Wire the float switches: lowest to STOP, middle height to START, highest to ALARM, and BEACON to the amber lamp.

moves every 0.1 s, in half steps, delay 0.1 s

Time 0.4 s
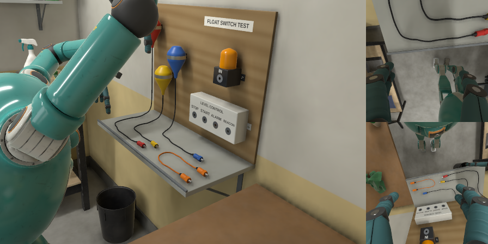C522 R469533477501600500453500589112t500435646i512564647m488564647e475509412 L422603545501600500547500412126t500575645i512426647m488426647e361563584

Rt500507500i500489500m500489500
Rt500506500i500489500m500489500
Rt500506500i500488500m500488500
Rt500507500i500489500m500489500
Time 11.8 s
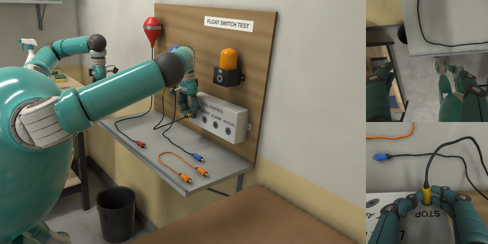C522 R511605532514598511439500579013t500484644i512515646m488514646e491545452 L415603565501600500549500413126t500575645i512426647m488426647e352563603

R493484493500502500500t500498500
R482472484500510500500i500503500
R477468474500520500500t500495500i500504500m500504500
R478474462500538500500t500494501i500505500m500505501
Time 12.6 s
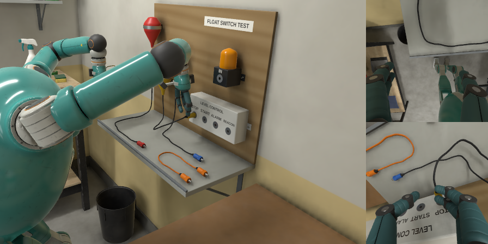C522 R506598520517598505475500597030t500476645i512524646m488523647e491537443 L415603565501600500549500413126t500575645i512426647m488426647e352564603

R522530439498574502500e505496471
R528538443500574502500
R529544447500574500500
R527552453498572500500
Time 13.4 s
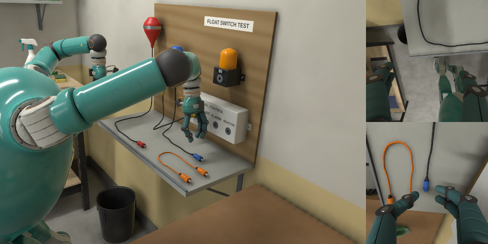C522 R515614499513598488567500574031t500476645i512524646m488524647e494540435 L415603565501600500549500413126t500575645i512426647m488426647e352563603

R502520496
R500508500
R500502500500500500500
R500500500
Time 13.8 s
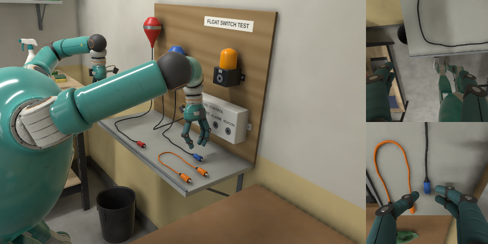C522 R517620498511598487577500564031t500476645i512524646m488524647e495542435 L415603565501600500549500413126t500575645i512426647m488426647e352563603

R500500500
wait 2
R502508500
R502518498
R502530496
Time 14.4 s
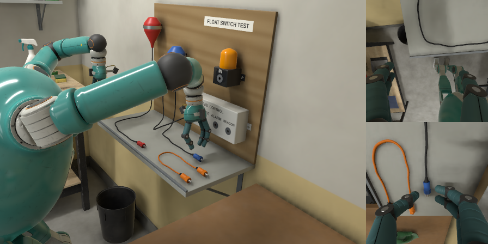C522 R517621497511598487577500564031t500476645i512524646m488524647e495543435 L415603565501600500549500413126t500575645i512426647m488426647e352563603

R503536494
R504536496
R504532496500498500500t500503500i500496500m500496500
R502522498t500511500i500488500m500488500
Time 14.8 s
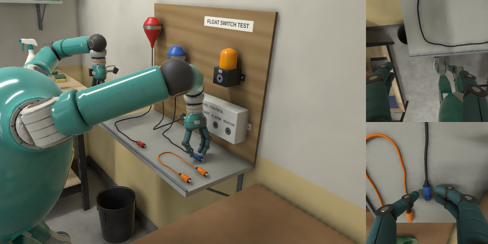C522 R518628497511598486577500564031t500476645i512524646m488524647e497546435 L415603565501600500549500413126t500575645i512426647m488426647e352563603

R502514498m500488500
Rt500503499i500498499m500497499
Rt500513495i500490496m500490496
Rt500525487i500481492m500481491
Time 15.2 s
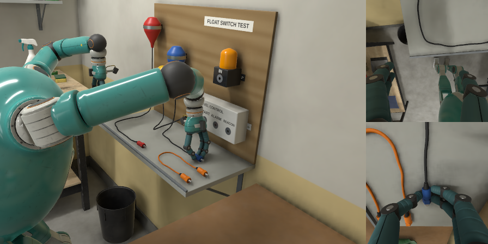C522 R518631496511598487576500565015t500483645i512516646m488515647e497548435 L415603565501600500549500413126t500575645i512426647m488426647e352563603

Rt500532481i500474488m500474487
Rt500530482
Rm500474487
Ri500474488
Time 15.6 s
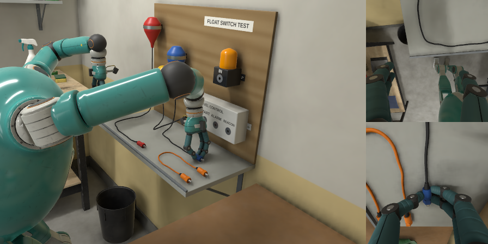C522 R518631496511598487576500565010t500487644i512514646m488514646e497548435 L415603565501600500549500413126t500575645i512426647m488426647e352563603

hold
hold
R500486500500494500500
R498470502500486500500e494480497
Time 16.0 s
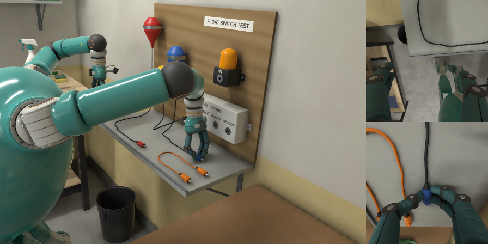C522 R518631496511598487576500565010t500487644i512514646m488514646e497548435 L415603565501600500549500413126t500575645i512426647m488426647e352563603

R492448505502468500500e491468489
R487434509500452500500
R481428514500438500500
R478434520500430500500
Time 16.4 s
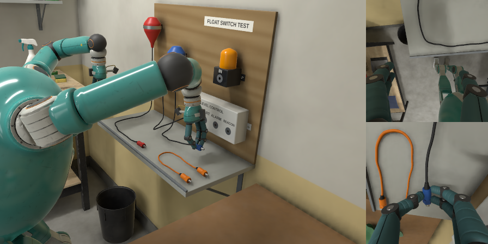C522 R516619498514598490556500583010t500487644i512514646m488514646e495542433 L415603565501600500549500413126t500575645i512426647m488426647e352563603

R476444525500426500500e491478491
R475456527500426500500e493484493
R477466529500426500500e498494496
R481474532500426500500e500500500
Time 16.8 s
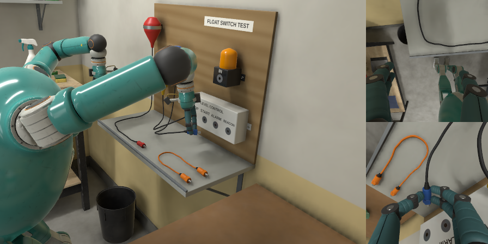C522 R511608503518598499504500600010t500487644i512514646m488514646e494538430 L415603565501600500549500413126t500575645i512426647m488426647e352564603

R491486533500426502500e502506504
R501490532500430502500i500474486e505512506
R509494527500442500500e505514510
R515498525502458500500e505514510
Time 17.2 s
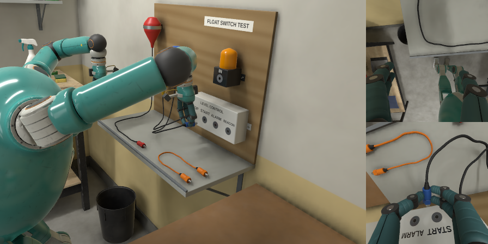C522 R509605510515599508454500589010t500487644i512514646m488514646e494539431 L415603565501600500549500413126t500575645i512426647m488426647e352563603

R514500517502476500500
R511500509500490500500
R507502505
hold
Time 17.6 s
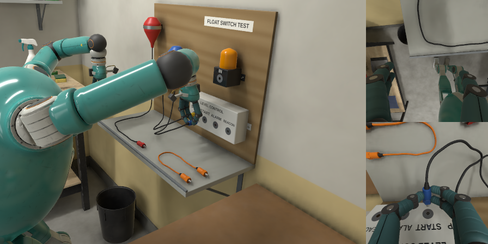C522 R512605513514599510440500580010t500487644i512514646m488513646e495541433 L415603565501600500549500413126t500575645i512426647m488426647e352563603

hold
hold
R515500509500498500500
R528500517500496500500
R526500517
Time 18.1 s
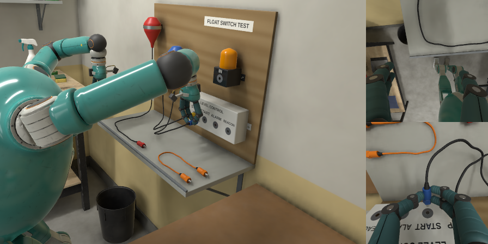C522 R513605514514598511440500580010t500487644i512514646m488513646e495542434 L415603565501600500549500413126t500575645i512426647m488426647e352563603

R520500514
R515500510
R513500509
R511500509
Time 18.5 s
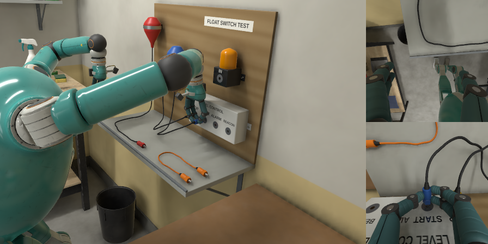C522 R518605517513599510439500579010t500487644i512514646m488513646e495544438 L415603565501600500549500413126t500575645i512426647m488426647e352563603

R513500511
R517502512
R520502514
R524502518
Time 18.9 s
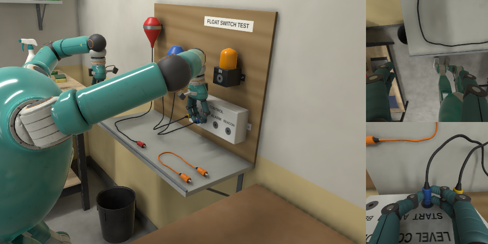C522 R519605518513599510439500579010t500487644i512514646m488513646e495545440 L415603565501600500549500413126t500575645i512426647m488426647e352563603

R526502519i500475487
hold
hold
R513502509e498492500
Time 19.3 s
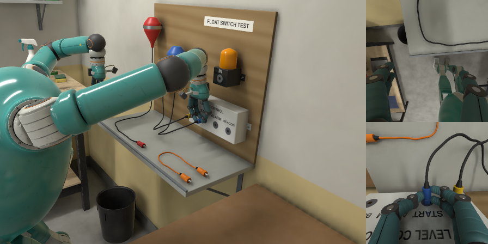C522 R521605519512599509439500579010t500487644i512514646m488513645e495546443 L414603565501600500549500413126t500575645i512426647m488426647e352563603

R504502502
R500502500502500498500
R498500498
hold
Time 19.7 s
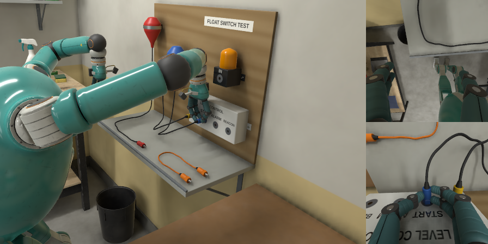C522 R520605519513599510439500579010t500487644i512514646m488513645e495544441 L415603565501600500549500413126t500575645i512426647m488426647e352563603

R498502500
hold
hold
R502502502t500516493i500487495m500487495
R504500504t500499500i500499500m500499500
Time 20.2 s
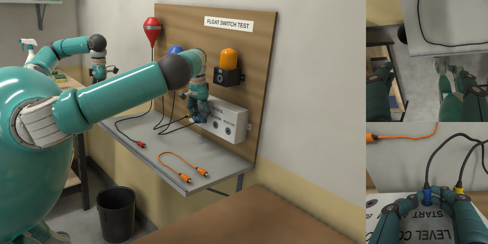C522 R520605519514599510439500579010t500487644i512514646m488513645e495544440 L415603565501600500549500413126t500575645i512426647m488426647e352563603

Rt500498500i500501500m500501500
Rt500498500i500502500m500503500
R500494498t500497500i500504500m500504500
R489484493500502500500
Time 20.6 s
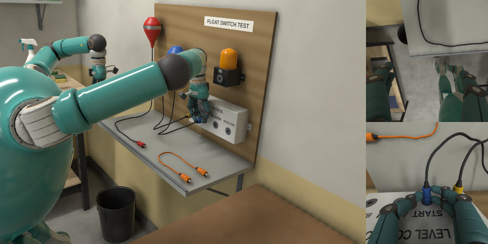C522 R521604519513599510439500579015t500484644i512516646m488515646e495544441 L415603565501600500549500413126t500575645i512426647m488426647e352563603

R472472487500510500500i500503500m500503500
R456466482500522500500t500497500i500503500m500503500
R434472485500540500500t500497501i500503500m500503500e485460488
R415486491500556500500t500496501m500503500e480458500
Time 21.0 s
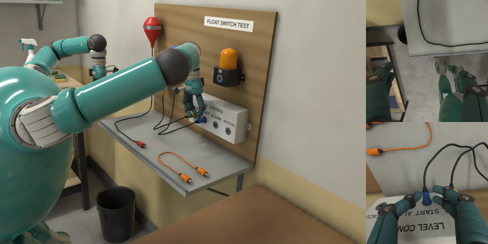C522 R514599516515599509449500586022t500480644i512520646m488519646e494540438 L415603565501600500549500413126t500575645i512426647m488426647e352563603

R401500498498564500500e476462517
R396510505498566500500e473468533
R395522511498566500500e472476543
R397524515500564500500e469478549
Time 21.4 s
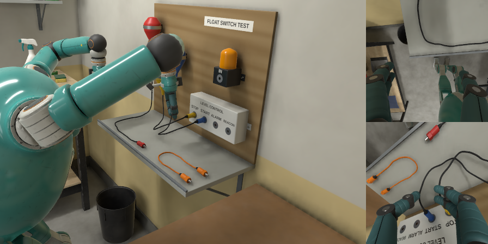C522 R492599516518598501492501600027t500477645i512522647m488521646e489532441 L415603565501600500549500413126t500575645i512426647m488426647e352564603

R399534516500564502500e468484556
R405540518500568502500e466492562
R417550517500570500500e468500562
R431558513500568500500e472508557
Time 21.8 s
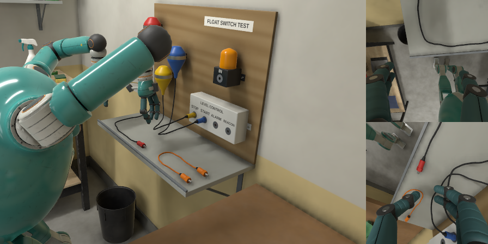C522 R474606519516598494534500594027t500477645i512522647m488522646e482529453 L415603565501600500549500413126t500575645i512426647m488426647e352563603

R452556507500558500500
R474550503500542500500
R490534499502524500500
R498520498502510500500
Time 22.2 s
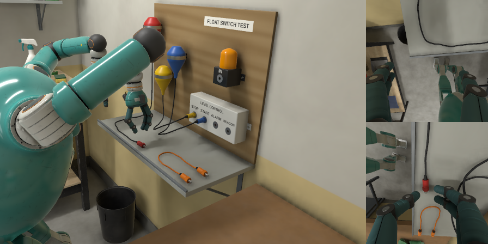C522 R462618521513598487571500571027t500477645i512522647m488522646e477531463 L415603565501600500549500413126t500575645i512426647m488426647e352563603

R502508500
R502504500
hold
hold
R500500500
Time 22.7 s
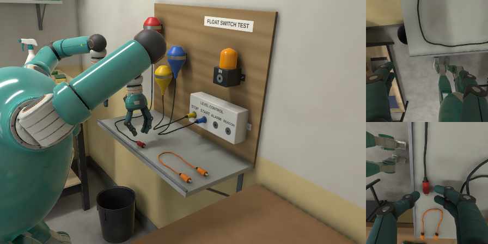C522 R463620521512598488572499569027t500477645i512522647m488522646e477532463 L415603565501600500549500413126t500575645i512426647m488426647e352563603

hold
R500502500
R500508498
R502516498
R504528496
R504538496
